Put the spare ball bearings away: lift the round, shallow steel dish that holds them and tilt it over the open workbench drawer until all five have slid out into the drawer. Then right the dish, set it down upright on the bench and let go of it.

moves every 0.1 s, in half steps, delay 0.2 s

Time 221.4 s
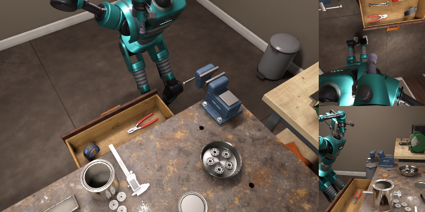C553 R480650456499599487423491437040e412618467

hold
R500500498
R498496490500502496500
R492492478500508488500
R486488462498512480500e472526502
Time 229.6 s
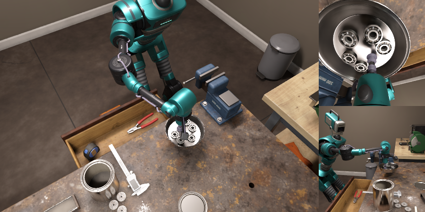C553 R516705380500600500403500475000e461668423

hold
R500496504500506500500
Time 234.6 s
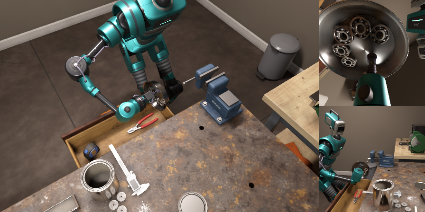C553 R496706429573499568439453564000e410688443

R496500498518500482500
R498500498512500488500
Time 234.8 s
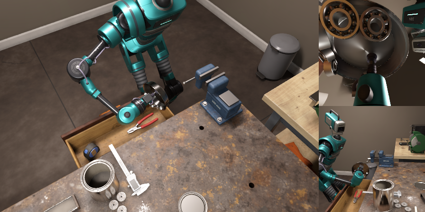C553 R495706428572486568435454560000e412691442

R500500500506500492500
R500498500504500496500
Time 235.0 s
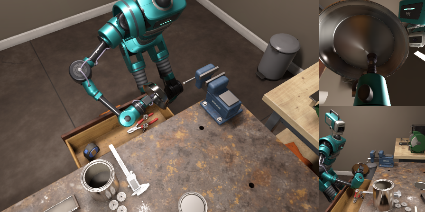C553 R495706428571477567432454557000e412692442

hold
hold
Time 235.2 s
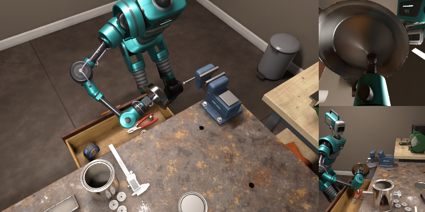C553 R495706428570474566431455556000e413693442

R502500502496500504500
R502500502492500508500
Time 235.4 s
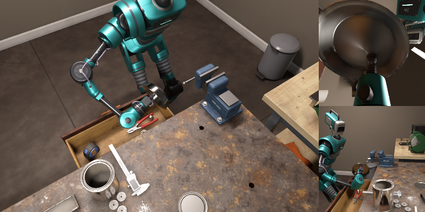C553 R495706428570474566431454556000e413693442

R502498502488500514500
R504498504482500518500
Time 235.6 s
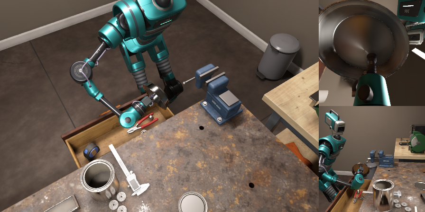C553 R495706428571478567432454557000e412692442

R504498506478500522500
R504498504476500526500
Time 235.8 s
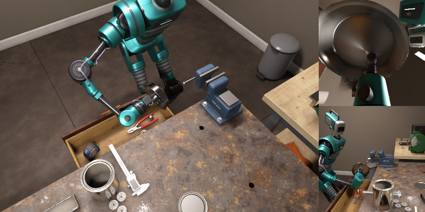C553 R495706428572487568435453560000e411690442

R506500504476500528500
R506498506476500526500
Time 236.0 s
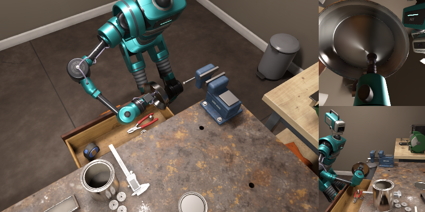C553 R496706429573501569440453565000e410687442

R506498506476500526500
R504500504476500526500
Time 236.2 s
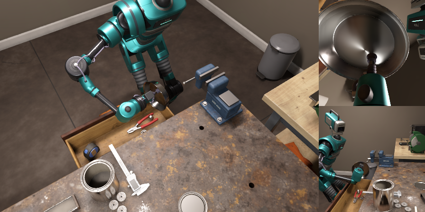C553 R497706430572514568444453569000e410685442

R506500502476500526500
R506496500476500526500
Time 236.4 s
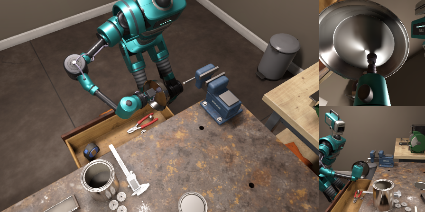C553 R497706430570528566449455573000e409683442

R508490494474500528500
R512486486474500528500
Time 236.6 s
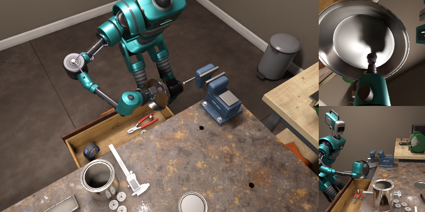C553 R498706430566541563454457577000e409682441

R518482474476500526500
R524482460476500526500
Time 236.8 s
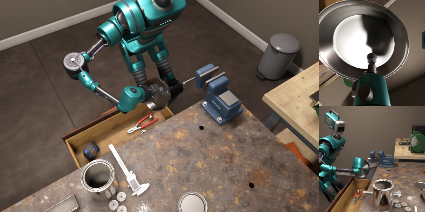C553 R499705429561554558458460582000e411680440

R531482448476500526500
R535484436476500526500e566480459
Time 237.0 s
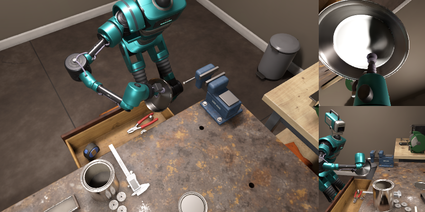C553 R502703424555565552462464585000e416680436

R539488428474500526500
R541494422474500526500
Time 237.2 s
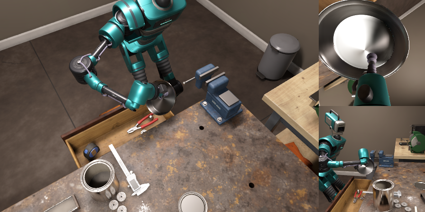C553 R505701417549574546465468588000e423678432

R541500420474500528500
R541504418474500528500
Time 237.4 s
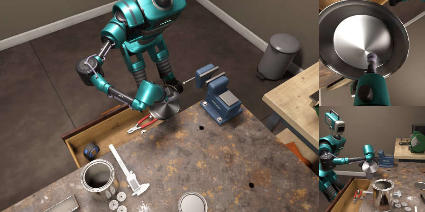C553 R510701409541583538468474591000e432675427

R541510418474500526500
R541516420474500526500
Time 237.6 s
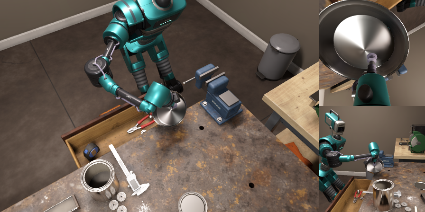C553 R514701400531590530471479593000e443672424

R539524422474500526500
R535530428474500526500
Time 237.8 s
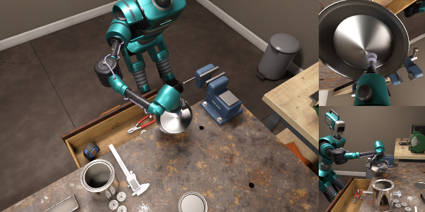C553 R519703391522595521472485595000e453670423

R529532440476500524500
R523534454480500520500
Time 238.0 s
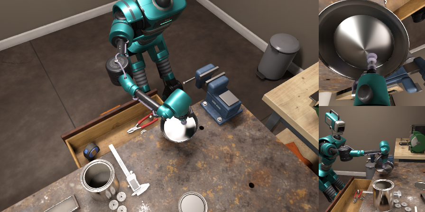C553 R522706383513598513474491596000e464668423

R514536468484500516500
R508534478490498510500
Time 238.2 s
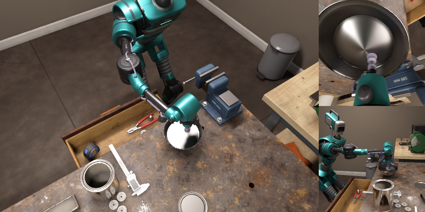C553 R525710378505600505475496597000e473667424

R504528488494498504500
R504520494498500502500
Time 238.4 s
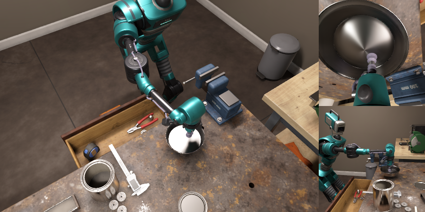C553 R526713375501600501474499597000e477668425

R502512498
hold
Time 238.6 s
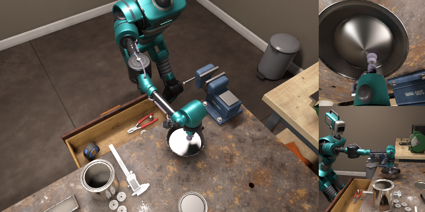C553 R526716374500600500474500597000e479670426

hold
R500502500500500500530
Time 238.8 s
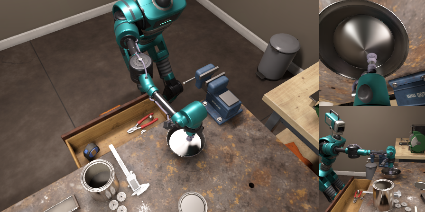C553 R526716374500600500474500597000e479670426

R500498500
R500492502498500498500
R500482502496500498500
